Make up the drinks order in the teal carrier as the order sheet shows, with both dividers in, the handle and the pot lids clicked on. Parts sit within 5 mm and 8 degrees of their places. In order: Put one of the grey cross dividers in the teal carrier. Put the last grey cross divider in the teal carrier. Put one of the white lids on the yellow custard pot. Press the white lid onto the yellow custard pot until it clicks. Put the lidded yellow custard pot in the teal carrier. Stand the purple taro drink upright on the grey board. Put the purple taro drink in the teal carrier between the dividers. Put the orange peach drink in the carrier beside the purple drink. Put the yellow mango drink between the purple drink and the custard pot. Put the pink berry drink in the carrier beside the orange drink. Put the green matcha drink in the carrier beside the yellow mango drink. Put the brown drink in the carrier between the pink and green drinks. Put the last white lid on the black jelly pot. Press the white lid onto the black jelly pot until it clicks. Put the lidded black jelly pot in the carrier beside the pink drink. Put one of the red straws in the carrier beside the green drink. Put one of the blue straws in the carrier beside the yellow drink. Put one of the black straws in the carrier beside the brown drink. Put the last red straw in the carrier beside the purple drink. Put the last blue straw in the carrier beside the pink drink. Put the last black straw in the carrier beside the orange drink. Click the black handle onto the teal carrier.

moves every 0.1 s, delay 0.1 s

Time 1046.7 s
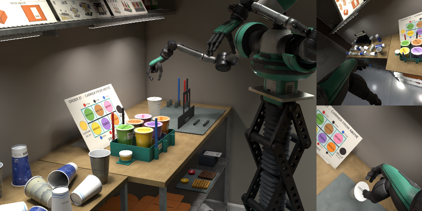C515 R496619848503600499403503525029t515525625i524568625m506569625r490540566l479539559e600597849 L563556661501600500593499536096t515512623i521394624m504394625r487393622l472396602e646540618

R533501555501500503500
R534502555502500504500
R535503554502500504500
R536503553502500504500
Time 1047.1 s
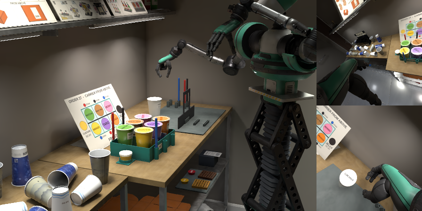C515 R508619868498600500403498525029t515525625i524568625m506569625r490540566l479539559e609602849 L563556661501600500593499536096t515512623i521394624m504394625r487393622l472396602e646540618

R536504553501501504500
R537505552501501504500
R537506551501500503500
R537506550501500503500
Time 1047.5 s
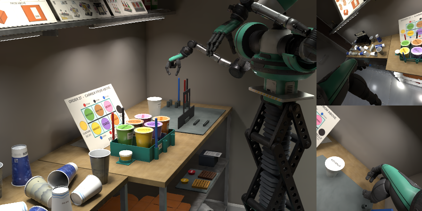C515 R523620890491600501404491525029t515525625i524568625m506569625r490540566l479539559e618605847 L563556661501600500593499536096t515512623i521394624m504394625r487393622l472396602e646540618

R534507546
R531509540501500501500
R523511529
R516512519
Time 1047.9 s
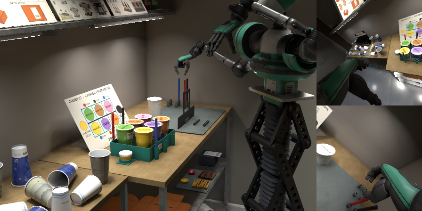C515 R537624909488599502404488525029t515525625i524568625m506569625r490540566l479539559e622604848 L563556661501600500593499536096t515512623i521394624m504394625r487393622l472396602e646540618

R508514510
R503515504
R500511501
R500505500
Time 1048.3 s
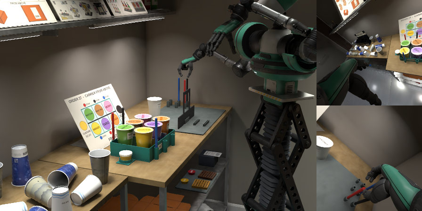C515 R542629914488599502404488525029t515525625i524568625m506569625r490540566l479539559e622604848 L563556661501600500593499536096t515512623i521394624m504394625r487393622l472396602e646540618

hold
R500500499
hold
hold
R501509500500501500500t500504500i500498500m500497500
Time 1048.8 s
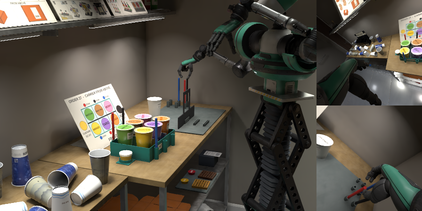C515 R542631914488599503404488525029t515525625i524568625m506569625r490540566l479539559e622605847 L563556661501600500593499536096t515512623i521394624m504394625r487393622l472396602e645540618

R502518501t500506500i500496500m500495500
R502522501m500495500
R500519501t500505500i500496500m500495500
R500513500i500496500m500496500
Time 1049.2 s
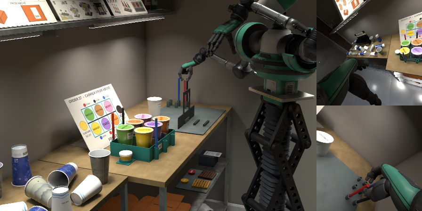C515 R542637915488599503404488526020t515530625i524565625m506564625r490540566l479539559e623606846 L563556661501600500593499536096t515512623i521394624m504394625r487393622l472396602e645540618

Rt500501500i500498500m500499500
Rt500505499i499499500m500498499r500500499
Rt500501500i500499500m500499500r500500501
Rt499503500i500501500
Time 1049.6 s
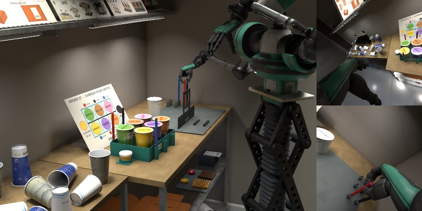C515 R542640915488599503404488526013t516533624i524562625m506561625r490540566l479539559e622607845 L563556661501600500593499536096t515512623i521394624m504394625r487393622l472396602e645540618

Rt501508497i500501500
Rt501508497
Rt501508497
Rt500508497r500500499
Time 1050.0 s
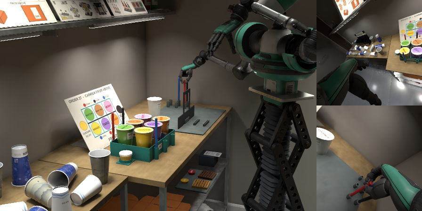C515 R542640915488599503404488526007t516539623i524562625m506561626r490540567l479539559e622607845 L563556661501600500593499536096t515512623i521394624m504394625r487393622l472396602e645540618

Rt500508496m500499499
Rt499507497m500498499
Rt499504498
Rt499502499m500495498
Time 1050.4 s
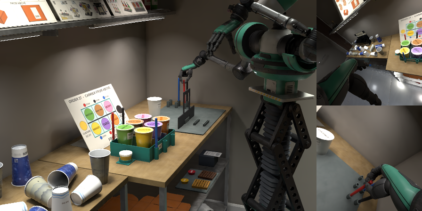C515 R542640915488599503404488526004t517544621i524562625m507564626r490540566l479539559e622607845 L563556661501600500593499536096t515512623i521394624m504394625r487393622l472396602e645540618

hold
hold
R500489500
R500477500
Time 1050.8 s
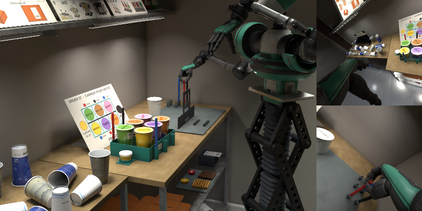C515 R542640915488599503404488526005t517543621i524562625m507563626r490540566l479539559e623607846 L563556661501600500593499536096t515512623i521394624m504394625r487393622l472396602e645540618

R500468500
R499465497
R491466484
R483471468500499500500e504500500
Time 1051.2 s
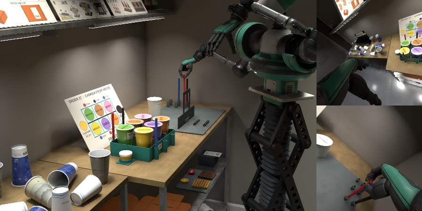C515 R542629914488599503404488526005t517543621i524562625m507563626r490540566l479539559e623605848 L563556661501600500593499536096t515512623i521394624m504394625r487393622l472396602e645540618

R476478453500498501500
R473483445500497502500
R473486441500497503500
R474488440500497503500
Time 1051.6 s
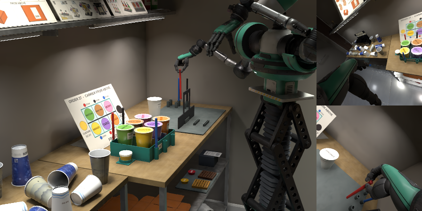C515 R532618894486599504404486523005t517543621i524562625m507563626r490540566l479539559e624608845 L563556661501600500593499536096t515512623i521394624m504394625r487393622l472396602e645540618

R475489439500496503500
R477490439499496503500
R478491438500496503500
R480491438500495504500
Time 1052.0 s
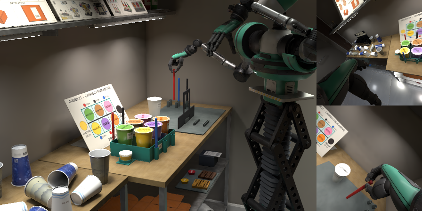C515 R521613869482598503403482518005t517543621i524562625m507563626r490540566l479539559e622611842 L563556661501600500593499536096t515512623i521394624m504394625r487393622l472396602e645540618

R482491437500494504500
R483492437500494503500
R485492437500494503500
R487493437499494503500
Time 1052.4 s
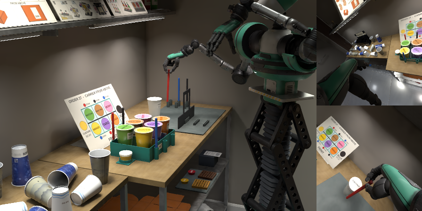C515 R513610842477597503403477511005t517543621i524562625m507563626r490540566l479539559e618613840 L563556661501600500593499536096t515512623i521394624m504394625r487393622l472396602e645540618

R489493436499493502500
R490493436500492501500e479495502
R491493436500492501500
R493493436499492500500
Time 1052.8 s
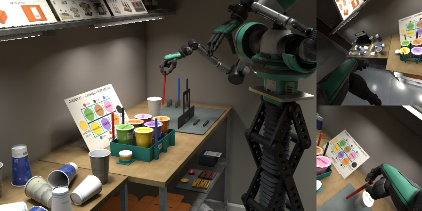C515 R509607819474597501403474502005t517543621i524562625m507563626r490540566l479539559e612612839 L563556661501600500593499536096t515512623i521394624m504394625r487393622l472396602e645540618

R495493435499492499500
R497492435500491499500
R498493435500491499500
R500494435499490498500
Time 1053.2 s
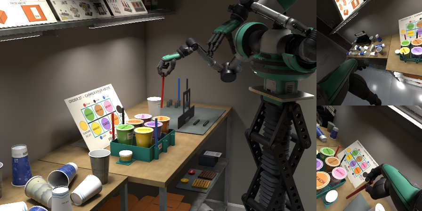C515 R506604791475597498404475491005t517543621i524562625m507563626r490540566l479539559e598609839 L563556661501600500593499536096t515512623i521394624m504394625r487393622l472396602e645540618

R502495435499490498500
R503497435500490498500
R504498435500489498500
R506500435500488498500
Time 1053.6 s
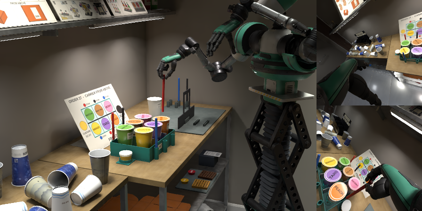C515 R507602764478597495405477478005t517543621i524562625m507563626r490540566l479539559e582607829 L563556661501600500593499536096t515512623i521394624m504394625r487393622l472396602e645540618

R508503435499488498500
R510507435499488499500
R511513439499489499500
R511519446500490500500
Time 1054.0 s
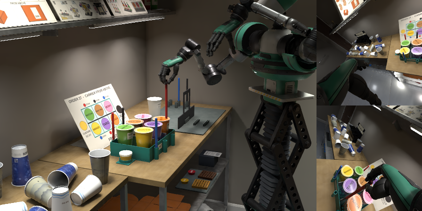C515 R510603736482598492410480462005t517543621i524562625m507563626r490540566l479539559e572608813 L563556661501600500593499536096t515512623i521394624m504394625r487393622l472396602e645540618

R509526458499492500500
R506531471499494500500
R503532485499496500500
R502527495
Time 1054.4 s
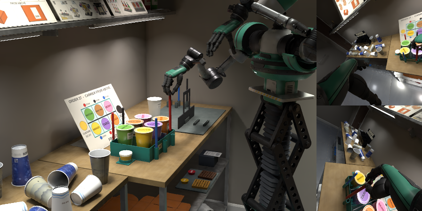C515 R514613718483598490415480452005t517543621i524562625m507563626r490540566l479539559e572612803 L563556661501600500593499536096t515512623i521394624m504394625r487393622l472396602e645540618

R501517499
R500507500
hold
hold
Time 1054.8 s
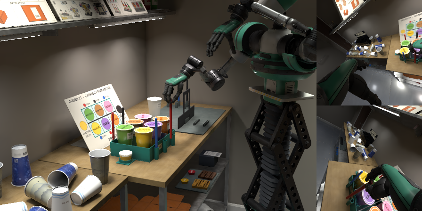C515 R514621716483598489415480450005t517543621i524562625m507563626r490540566l479539559e575614804 L563556662501600500593499536096t515512623i521394624m504394625r487393622l472396602e646540618

hold
hold
R494501507
R487502514
R483504519
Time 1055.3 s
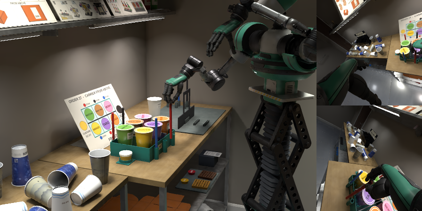C515 R513621717483598489415480451005t517543621i524562625m507563626r490540566l479539559e575614805 L563556661501600500593499536096t515512623i521394624m504394625r487393622l472396602e646540618

R484505518
R490508512
R496510505
R500512500
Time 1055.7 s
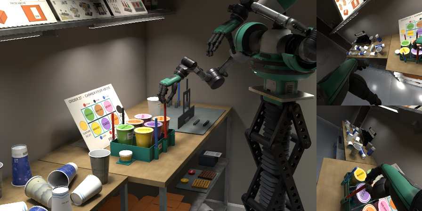C515 R507624724483598489415480451005t517543621i524562625m507563626r490540566l479539559e576613810 L563556661501600500593499536096t515512623i521394624m504394625r487393622l472396602e646540618

R501515499
R501521498501500501500
R502527497502500501500
R502527497502500501500
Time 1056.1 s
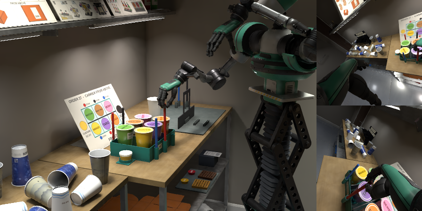C515 R507630724483598490415480450005t517543621i524562625m507563626r490540566l479539559e578614810 L563556661501600500593499536096t515512623i521394624m504394625r487393622l472396602e646540618

R502523497
R501513498501500501500
R501504499500500501500
hold
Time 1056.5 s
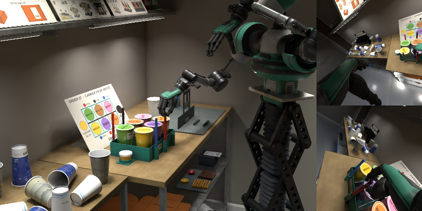C515 R508640723482598492416480450005t517543621i524562625m507563626r490540566l479539559e581616810 L563556661501600500593499536096t515512623i521394624m504394625r487393622l472396602e646540618

hold
R500498501t500502499m500497499
R500497500t500501500m500499500
R500497500t500499500m500501500
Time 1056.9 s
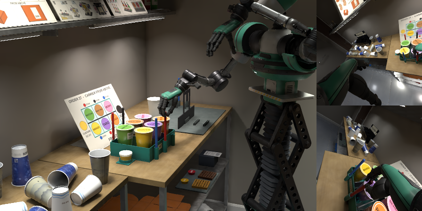C515 R508639723481598492416480450005t517543621i524562625m507563626r490540566l479539559e581616810 L563556661501600500593499536096t515512623i521394624m504394625r487393622l472396602e646540618

R500495500t500499500i500502500m500502500
R500486500t500498500i500503500m500502500
R500476502500501500500t500497500i500503500m500502500
R497465512500504500500t499492501i500505500m500504499
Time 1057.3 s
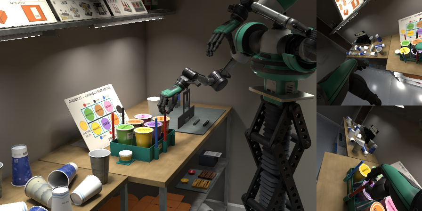C515 R508634723481598492416480450010t517541621i524565625m507566626r490540566l479539559e579615810 L563556661501600500593499536096t515512623i521394624m504394625r487393622l472396602e646540618

R494462525500508499500t499489502i500503500
R491470541501514498500t499489503
R488482555501519498500t499492502i500501500e501491522
R488490563501521497500t499495501
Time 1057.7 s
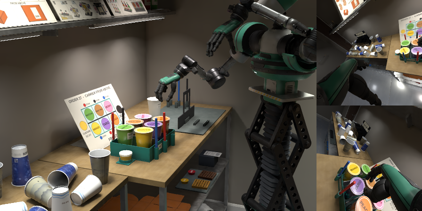C515 R504621739482598496407481467026t515528624i524568625m507569625r490540566l479539559e578612815 L563556661501600500593499536096t515512623i521394624m504394625r487393622l472396602e646540618

R488493565501521496500
R490495565501520494500t500498500m499499500
R491497564501520494500
R492498565501520494500
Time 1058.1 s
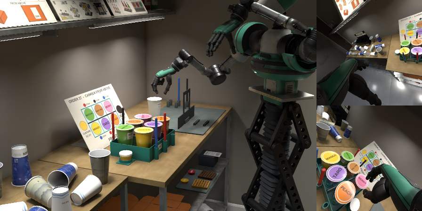C515 R501619763487599500401487492028t515526624i524569625m506569625r490540566l479539559e581610824 L563556661501600500593499536096t515512623i521394624m504394625r487393622l472396602e646540618

R494498566501519493500
R495498566500518493500
R497498566499517494500
R499499566499517495500
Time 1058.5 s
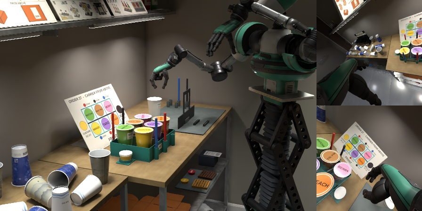C515 R499618793498600501402497521029t515525624i524569625m506569625r490540566l479539559e586606834 L563556661501600500593499536096t515512623i521394624m504394625r487393622l472396602e646540618

R500499566499517495500
R502499566500516496500
R504499566500515497500
R506500566500514498500
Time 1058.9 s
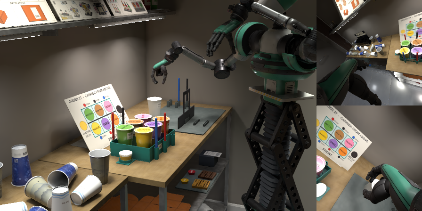C515 R500618821503600499410503543029t515525624i524569625m506569625r490540566l479539559e592604840 L563556661501600500593499536096t515512623i521394624m504394625r487393622l472396602e646540618

R507500566500513499500e516496512
R509500565501513500500e517497511
R511500565501512501500e517499508
R513501564502511502500e517502506
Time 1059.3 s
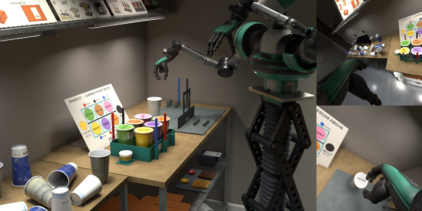C515 R503618845504600498418504557029t515525624i524569625m506569625r490540566l479539559e597603844 L563556661501600500593499536096t515512623i521394624m504394625r487393622l472396602e646540618

R515501564503511503500e517502505
R516502563503510503500
R517501563504509504500
R519502562504509504500
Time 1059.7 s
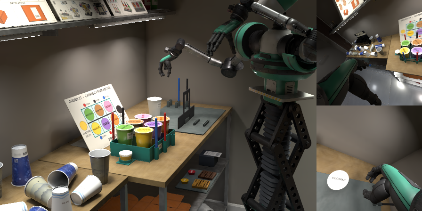C515 R509619872500600500427500569029t515525624i524569625m506569625r490540566l479539559e604604846 L563556661501600500593499536096t515512623i521394624m504394625r487393622l472396602e646540618

R521503562504508503500
R522503562504507503500
R523504561504506503500e510496505
R524505561504506503500e509495506
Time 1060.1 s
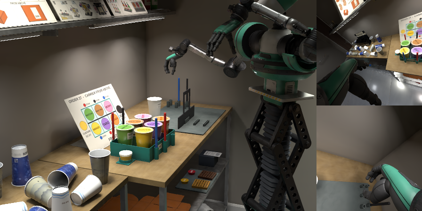C515 R518620898495600505436493576029t515525624i524569625m506569625r490540566l479539559e609604847 L563556661501600500593499536096t515512623i521394624m504394625r487393622l472396602e646540618

R525506559503505502500e506493506
R525508555502504501500
R523508549502503501500
R518511537502503501500
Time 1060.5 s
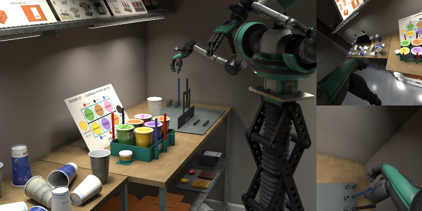C515 R528623922494599508441490580029t515525624i524569625m506569625r490540566l479539559e611601850 L563556661501600500593499536096t515512623i521394624m504394625r487393622l472396602e646540618

R512512525
R506514513
R502515504
R501512500
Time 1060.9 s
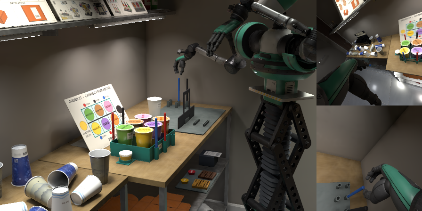C515 R533628931493599509442489581029t515525624i524569625m506569625r490540566l479539559e611599851 L563556661501600500593499536096t515512623i521394624m504394625r487393622l472396602e646540618

R500506500
hold
hold
hold
R499509501t500504500i500496500m500496500
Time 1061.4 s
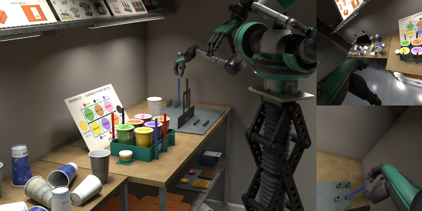C515 R533630931493599510442488581029t515525624i524569625m506569625r490540566l479539559e611600850 L563556661501600500593499536096t515512623i521394624m504394625r487393622l472396602e646540618

R498519503
R499524503i500496500m500495500
R500521501t500503500i500496500m500495500
R500514500i500496500
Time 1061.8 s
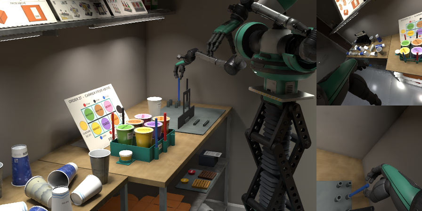C515 R533638932493599509442488581020t515529624i524565625m506564625r490540566l479539559e610602849 L563556661501600500593499536096t515512623i521394624m504394625r487393622l472396602e646540618

Rt500503500i500496500
Rt500503500
Ri500499500m500498500
Rt499501501i500499499m500497499r500500499l500500499
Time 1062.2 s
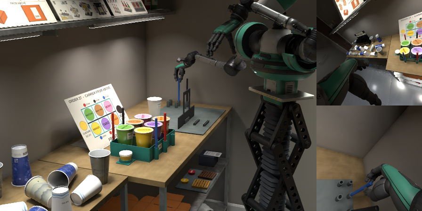C515 R533640932493599510442488581014t515532624i524560625m506561625r490540566l479539559e610602849 L563556661501600500593499536096t515512623i521394624m504394625r487393622l472396602e646540618

Rt501508497
Rt501508498
Rt501508497
Rt500508497
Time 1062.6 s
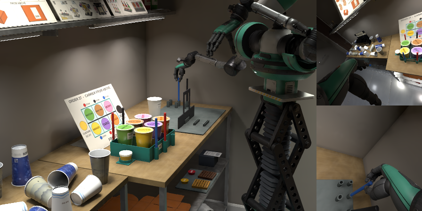C515 R533640932493599510442488581007t516538623i524559624m506559625r490540565l478539558e610602849 L563556661501600500593499536096t515512623i521394624m504394625r487393622l472396602e646540618

Rt500508497
hold
Rt499505498m500497499
hold
